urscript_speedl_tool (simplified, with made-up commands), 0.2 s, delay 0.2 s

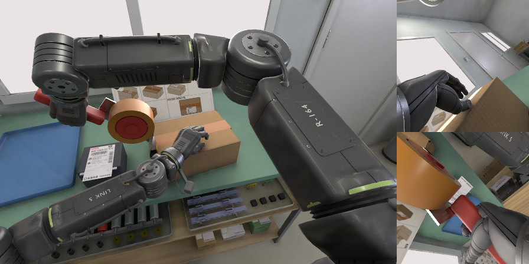R -281 261 395, -36 33 87, -27 86 -43, 16, tips -14 -3 99, 16 25 73, 4 26 68, -7 22 65, -17 24 65. L 16 404 420, 45 60 66, -34 80 -50, 10, tips 14 -30 104, 18 -52 105, 3 -53 105, -11 -53 102, -23 -55 92. Base. Head -26 41. Camera 1346, 0 66 75, 100 0 0

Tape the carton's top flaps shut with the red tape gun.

right: speedl(in_tool([0.010, 0.018, 0.054, -0.09, 0.11, -0.13]), a=5)
right: rq_move(206)
right: set_thumb([0.000, 0.000, 0.000])
right: set_index([0.000, 0.000, 0.000])
right: set_middle([0.000, 0.000, 0.000])
right: set_ring([0.000, 0.000, 0.000])
right: set_little([0.000, 0.000, 0.000])
left: speedl(in_tool([0.000, -0.001, 0.006, 0.00, 0.00, 0.00]), a=5)
left: rq_move(111)
left: set_thumb([0.000, 0.000, 0.000])
left: set_index([0.000, 0.000, 0.000])
left: set_middle([0.000, 0.000, 0.000])
left: set_ring([0.000, 0.000, 0.000])
left: set_little([0.000, 0.000, 0.000])
set_base([-0.001, -0.001, -0.01])
set_head([0.00, 0.00])
